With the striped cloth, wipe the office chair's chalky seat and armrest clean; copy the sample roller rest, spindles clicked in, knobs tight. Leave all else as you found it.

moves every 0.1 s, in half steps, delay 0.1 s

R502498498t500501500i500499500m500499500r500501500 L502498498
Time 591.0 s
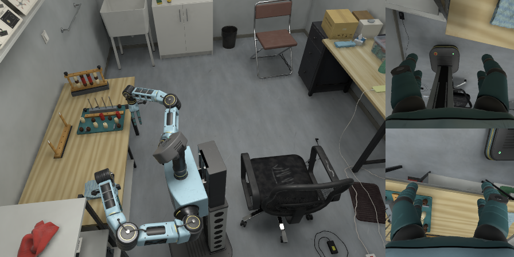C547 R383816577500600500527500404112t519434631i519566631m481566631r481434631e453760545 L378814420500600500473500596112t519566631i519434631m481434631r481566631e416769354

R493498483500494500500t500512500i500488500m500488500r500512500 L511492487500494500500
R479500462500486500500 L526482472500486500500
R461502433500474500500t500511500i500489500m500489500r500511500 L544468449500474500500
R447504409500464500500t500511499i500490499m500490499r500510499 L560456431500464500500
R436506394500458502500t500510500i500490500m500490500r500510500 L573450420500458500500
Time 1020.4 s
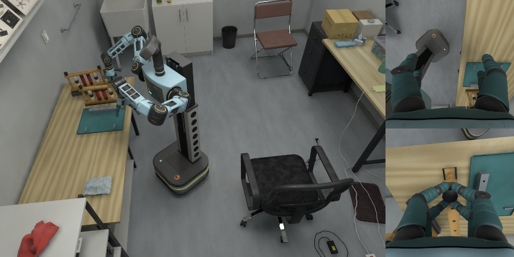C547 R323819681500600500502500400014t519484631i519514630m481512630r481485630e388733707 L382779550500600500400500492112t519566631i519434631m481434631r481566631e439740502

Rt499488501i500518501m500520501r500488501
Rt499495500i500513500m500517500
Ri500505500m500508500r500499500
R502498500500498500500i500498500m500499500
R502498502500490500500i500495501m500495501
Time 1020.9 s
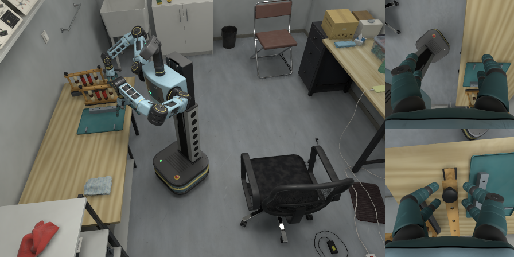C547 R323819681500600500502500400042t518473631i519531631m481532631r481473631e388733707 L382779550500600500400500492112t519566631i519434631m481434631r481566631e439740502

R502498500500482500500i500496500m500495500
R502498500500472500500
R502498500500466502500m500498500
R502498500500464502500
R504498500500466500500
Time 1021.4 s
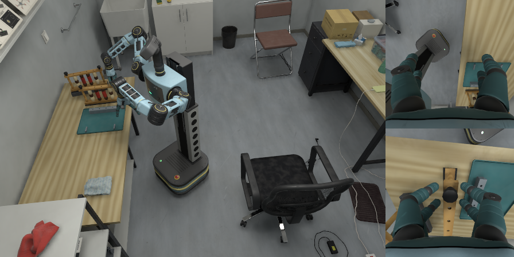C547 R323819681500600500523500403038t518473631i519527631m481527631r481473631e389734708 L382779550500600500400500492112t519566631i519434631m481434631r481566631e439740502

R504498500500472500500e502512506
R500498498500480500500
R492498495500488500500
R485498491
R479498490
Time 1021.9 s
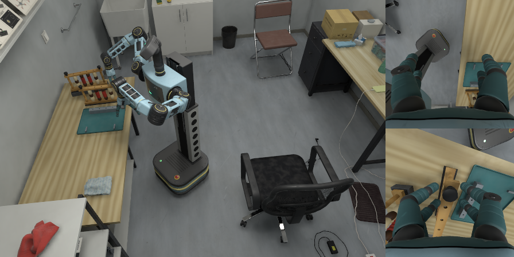C547 R322818681500600500537500407038t518473631i519527631m481527631r481473631e387736709 L382779550500600500400500492112t519566631i519434631m481434631r481566631e439740502

R481498490
hold
hold
hold
Rt500504500i500497500m500496500r500504500
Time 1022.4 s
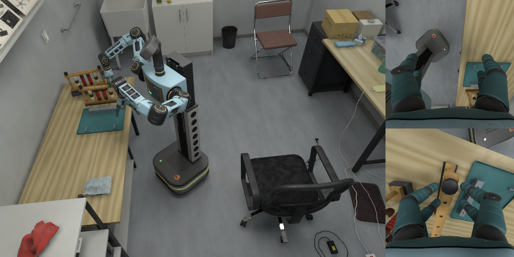C547 R319818680500600500537500407038t518473631i519527631m481527631r481473631e384737709 L382779550500600500400500492112t519566631i519434631m481434631r481566631e439740502

R502498500500500502500t500505500i500495500m500495500r500505500
Rt500505500m500495500r500505500
Rt500505500i500496500m500495500r500505500
R502498498t500505500i500496500m500495500r500505500
Rt500501500i500501500m500495500r500505500
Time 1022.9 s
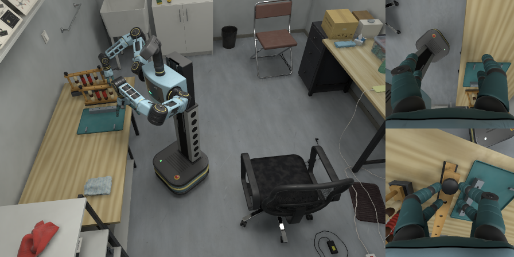C547 R319818680500600500537500407027t518479632i519523631m481520631r481480631e385737709 L382779550500600500400500492112t519566631i519434631m481434631r481566631e439740502

R502498500500504500500i500501500m500495500r500505500
R502498500500508500500m500495500r500505500
R502498502500514500500m500495500r500505500
R502498502500518500500m500495500r500505500
R502498502500522500500m500495500r500505500
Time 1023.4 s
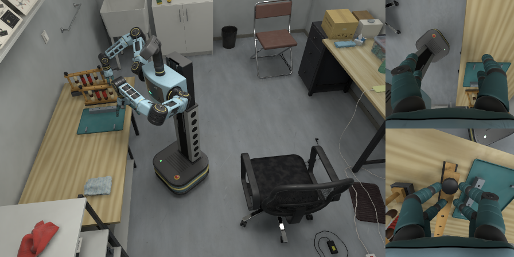C547 R318818680500600500530500405029t518479632i519523631m481513631r481487631e384736708 L382779550500600500400500492112t519566631i519434631m481434631r481566631e439740502

R502498502500522500500m500495500r500505500
R502498502500522500500m500495500r500505500
R504498504500522502500m500495500r500505500
R504498504500524502500t500502500i500499500m500499500r500501500
R504498504500524500500t500511496i500484495m500487493r500513493
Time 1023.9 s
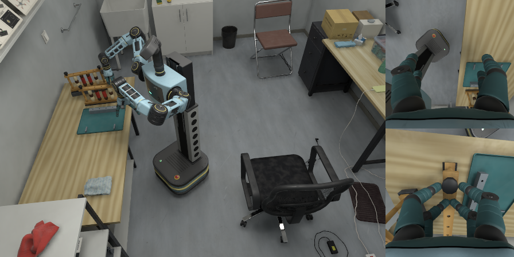C547 R318818681499600500513500401029t518479632i519523631m481507631r481493631e385735708 L382779550500600500400500492112t519566631i519434631m481434631r481566631e439740502

R504498502500524500500t500520492i500471488m500475484r500525484
R502498502500522500500t501526487i500463480m500467475r500533475e498502500
R504498502500522500500m500469477r500531477
R504498502500522500500m500469477r500531477
R504498502500524500500
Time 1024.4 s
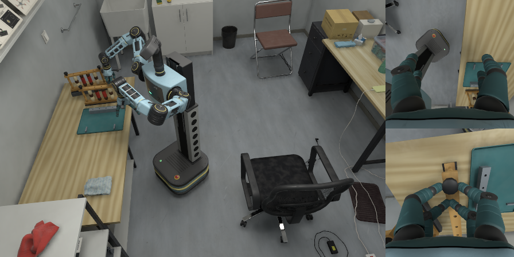C547 R318818681500600500496500400023t518481630i519521631m481505630r481495630e385734708 L382779550500600500400500492112t519566631i519434631m481434631r481566631e439740502

R504496502500524500500
R504496502500524500500
R502498502502524500500
R502498504502526500500
R504498504500526500500
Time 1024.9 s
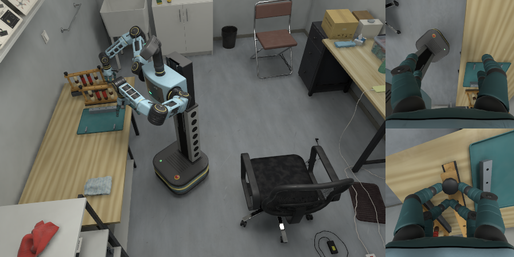C547 R318818682500600500480500402023t518482630i519521631m481505630r481495630e384733707 L382779550500600500400500492112t519566631i519434631m481434631r481566631e439740502

R504496504500526500500
R504496502500524500500
R504496502500518500500
hold
hold
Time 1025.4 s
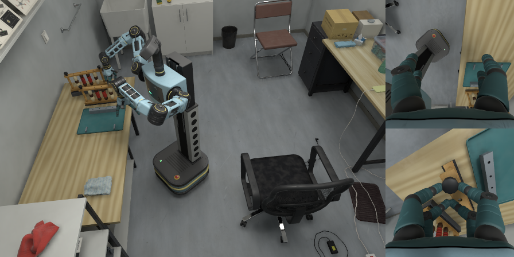C547 R318818683500600500466500406023t518482630i519521631m481505630r481495630e385732706 L382779550500600500400500492112t519566631i519434631m481434631r481566631e439740502

hold
R506498500500508500500
R506498500500514500500
R506496500500520500500e500500502
R506496502500522500500
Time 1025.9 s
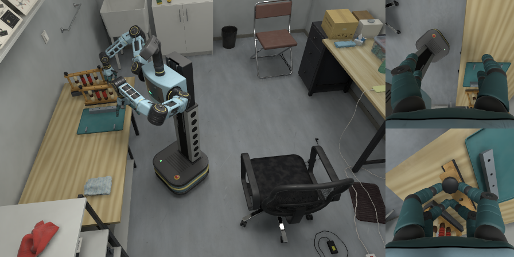C547 R318819683500600500460500408022t518482630i519521631m481505630r481495630e385732706 L382779550500600500400500492112t519566631i519434631m481434631r481566631e439740501

R506496502502522500500
R506496502502520500500t501523489
R506496500500514500500
R506496500500508500500
hold
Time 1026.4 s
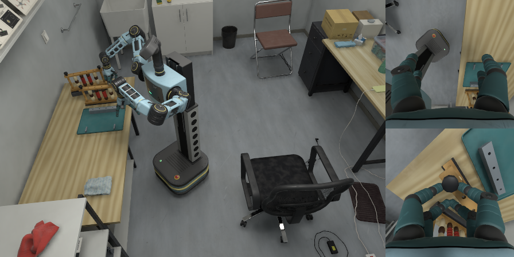C547 R318819684499600500450500413021t518483630i519520630m481505630r481495630e385731706 L382779550500600500400500492112t519566631i519434631m481434631r481566631e439740501

R506496498
hold
R504498500500500500500
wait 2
Rt501522490i499464480
Rt501519492i499468483m500473481r500527481
Rt500508497i500486495m500488493r500512493
Rt500499500i500501500m500501500r500499500
Rt500497500i500503500m500504500r500496500
Rt500495500i500504500m500506500r500494500
Rt500491500i500508500m500518500r500483500
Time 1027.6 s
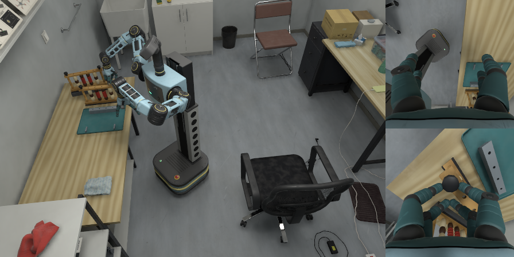C547 R319819684499600500450500414027t518480630i519523631m481508630r481492630e385731706 L382779550500600500400500492112t519566631i519434631m481434631r481566631e439740501

Rt501492501i500508500m500517501r500483501
Rt501498501i500504500
R502498498i500498501
R508498495i500496500m500503500
R517496491i500496500m500501500
